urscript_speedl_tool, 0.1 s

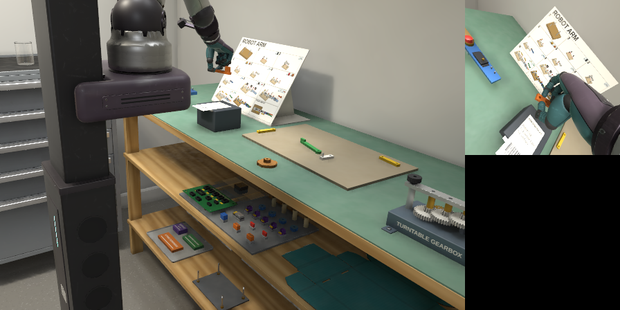R -47 275 1529, -1 100 5, 53 -4 85, 3, tips 18 34 106, 19 59 108, 6 45 63, -10 42 56, -22 42 51. Base. Camera 1301, 1 36 93, 100 -4 0

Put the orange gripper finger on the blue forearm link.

speedl(in_tool([0.227, 0.062, 0.016, -0.01, 0.04, 0.57]), a=5)
rq_move(255)
set_thumb([0.000, 0.000, 0.000])
set_index([0.000, 0.000, 0.000])
set_middle([0.000, 0.000, 0.000])
set_ring([0.000, 0.000, 0.000])
set_little([0.000, 0.000, 0.000])
set_base([0.000, 0.000, 0.00])
